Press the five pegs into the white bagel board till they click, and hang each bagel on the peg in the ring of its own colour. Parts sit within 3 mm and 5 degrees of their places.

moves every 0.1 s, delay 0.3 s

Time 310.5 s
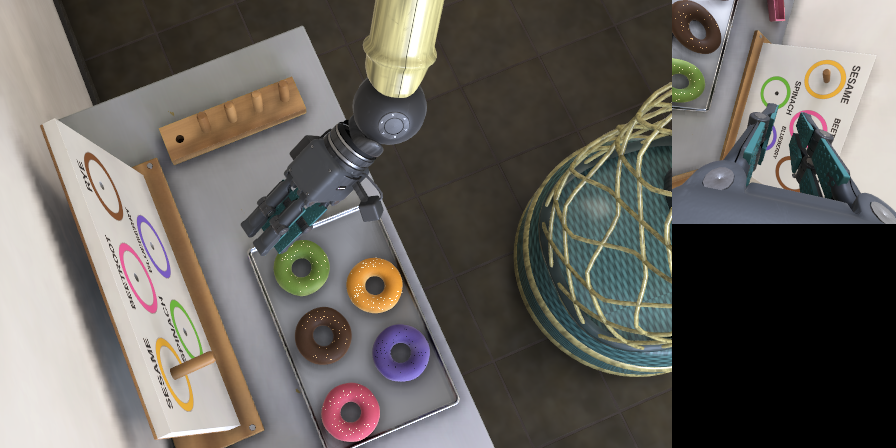C575 R481794323436558450447419475027e542669426

R484507526492514490500
R483507526492515490500
R482508526492515490500
R483508524491514490500e499509517
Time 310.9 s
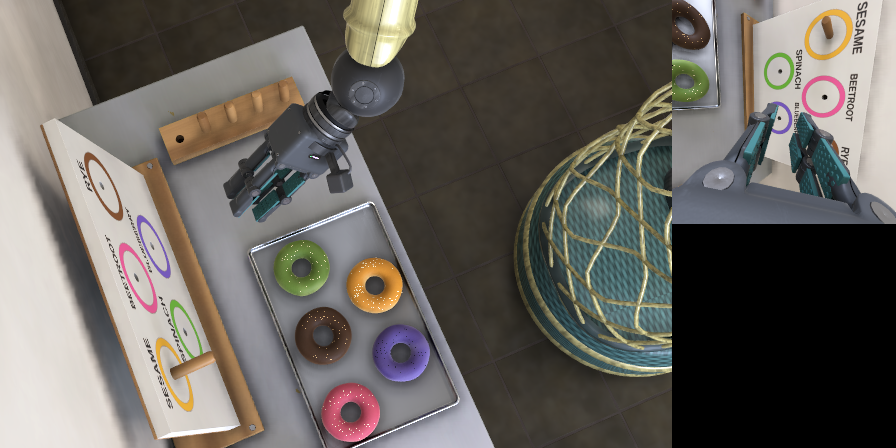C575 R473796336435562456430428502027e541672437

R483509524491515489500e498510518
R484510525492515489500e499508514
R484511524492514490500e498509511
R484513523491514490500e498508509
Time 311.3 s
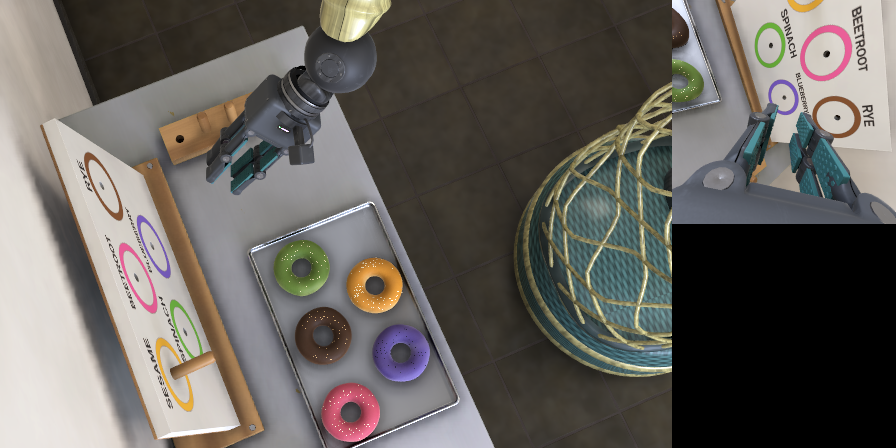C575 R466799346436566461424440524027e541676445

R484514523491514490500e497508507
R485516523492515490500e497509506
R486517522492515490500
R487517521492514490500
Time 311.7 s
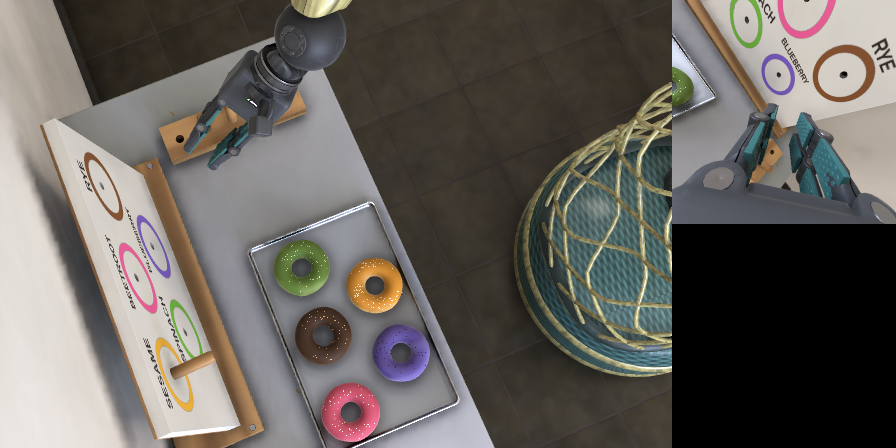C575 R458805358439572466424459550027e540680450

R488519521492514490500
R490521520491515490500
R491523519492514490500e494512501
R492523518492513491500e494511499
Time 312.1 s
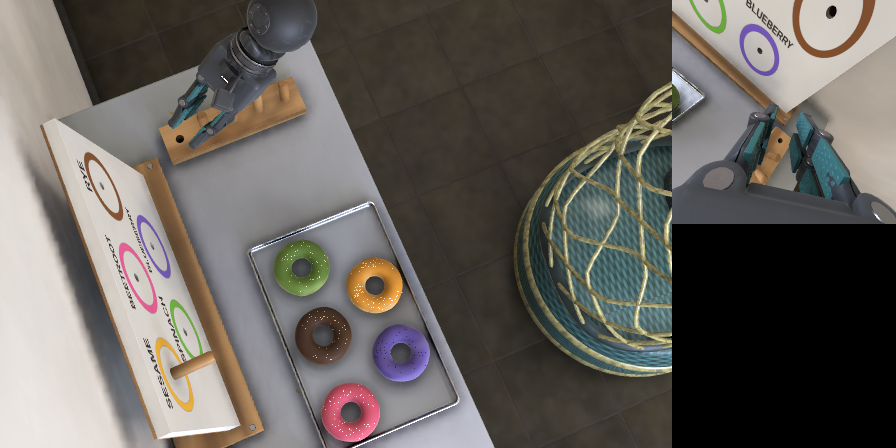C575 R452812368444577469432478570027e539684453

R495522515494510493500e494512500
R497519512497506496500e495513504
R499513508499503498500e497511505
R500506504
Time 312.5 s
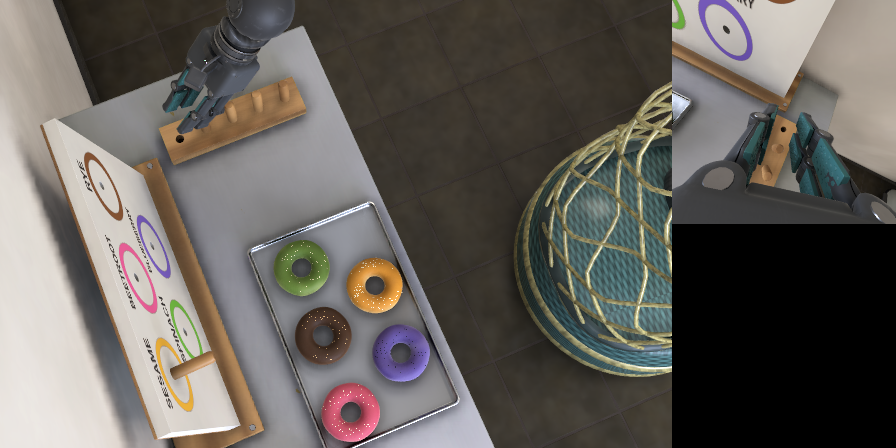C575 R448823376449581470446497584027e536688453

hold
hold
hold
hold
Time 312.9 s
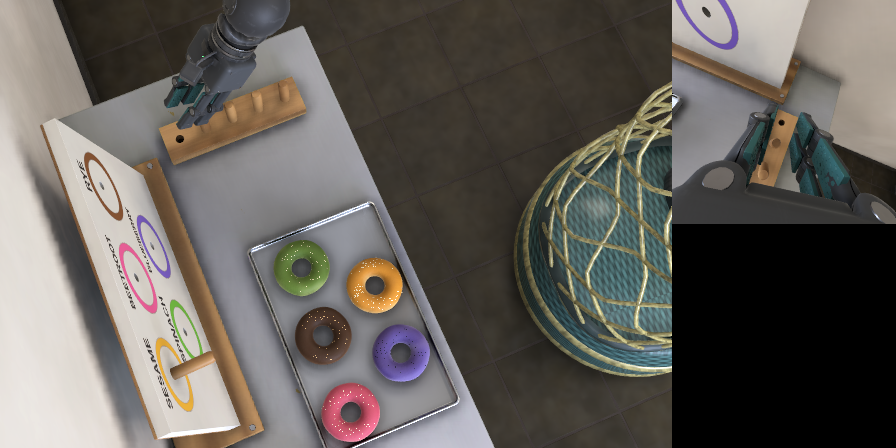C575 R448828379450582471449500586027e535693454

hold
hold
R501508498
R501517498
